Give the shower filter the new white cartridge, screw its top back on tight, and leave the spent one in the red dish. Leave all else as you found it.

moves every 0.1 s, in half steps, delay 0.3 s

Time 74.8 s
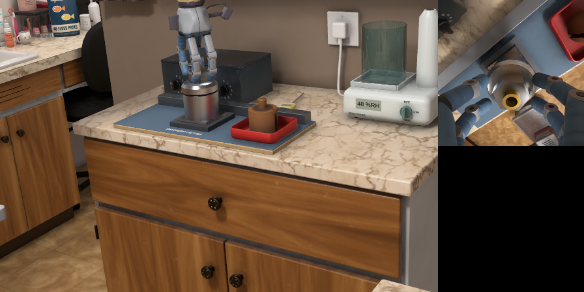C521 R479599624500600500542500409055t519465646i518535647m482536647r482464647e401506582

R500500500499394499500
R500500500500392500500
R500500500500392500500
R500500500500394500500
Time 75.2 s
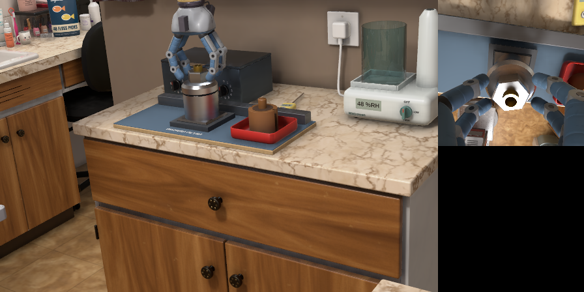C521 R480599624501600500594499466055t519465646i518535647m482536647r482464647e401506582

R500500500499394499500
R500500500499392499500
R500500500500392500500
R500500500500394500500
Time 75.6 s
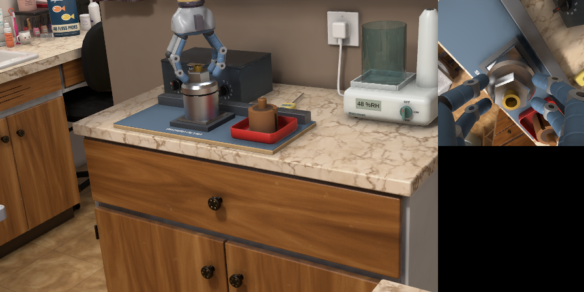C521 R479599624500600500591500542055t519465646i518535647m482536647r482464647e401506581

R500500500499394499500
R500500500499392499500
R500500500499392501500
R500500500499394501500
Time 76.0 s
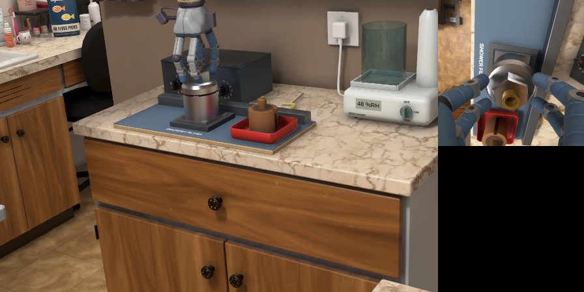C521 R479599624500600500533499594055t519465646i518535647m482536647r482464647e401506581

R500500500499394499500
R500500500500394497500
R500500500500396500500
R500500500500414500500
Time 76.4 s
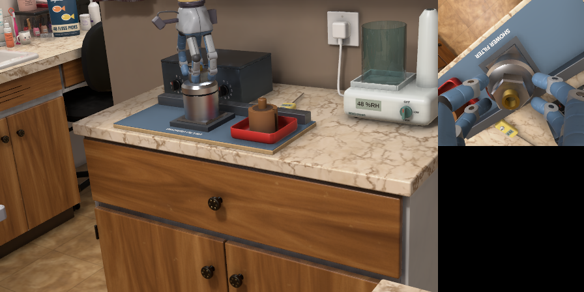C521 R479599624500600500457500590055t519465646i518535647m482536647r482464647e401506582

R500500500500436500500
R499500499500464500500
R500500500
R500500500
